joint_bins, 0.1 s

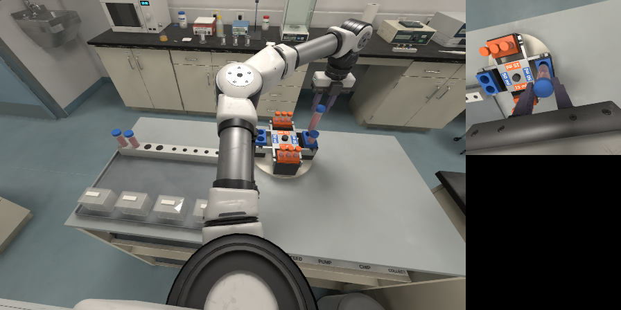R joints -11 107 91 67 74 95 -58, 812 -245 229, 0 0 -100, 4 -100 0, 33. Torso joints 672. Base. Head 6 50. Camera 247 8 609, 64 7 -77, 11 -99 0

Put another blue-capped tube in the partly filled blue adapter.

127 126 129 130 129 126 127 0 128 128 128 128 128 128
